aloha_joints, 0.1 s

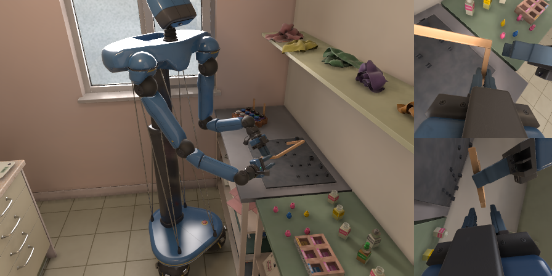R joints -20 26 53 95 -65 138, 568 180 1040, 8 100 0, -51 4 86, 34. L joints 7 -10 123 9 -69 -11, 515 234 1011, 70 -6 -71, -9 -100 0, 9. Torso joints 780. Base. Camera 1265 -988 1947, -61 61 -50, 71 70 -2
[0.115, -0.173, 2.144, 0.153, -1.205, -0.198, 0.10, -0.354, 0.461, 0.922, 1.658, -1.140, 2.403, 0.36, 0.780, 0.000, 0.000, 0.000]

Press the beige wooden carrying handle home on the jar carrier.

[0.114, -0.174, 2.145, 0.151, -1.204, -0.198, 0.00, -0.353, 0.460, 0.925, 1.657, -1.140, 2.402, 0.36, 0.780, 0.000, 0.000, 0.000]
